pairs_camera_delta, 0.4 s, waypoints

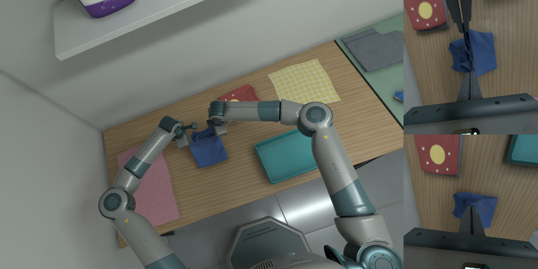R 72 -15 1131, 3 29 96, 31 91 -29, 4. L -58 33 1141, 27 25 93, 31 89 -33, 2. Base. Camera 1207, -20 -36 -91

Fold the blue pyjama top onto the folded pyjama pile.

R: position x=-7 y=-31 z=+72 rotation rx=-0.1 ry=+0.0 rz=+0.0 grip=+2 | L: position x=-8 y=-31 z=+72 rotation rx=-1.2 ry=+0.4 rz=+0.2 grip=-2 | base forward=+0 left=+0 turn_left=+0.0
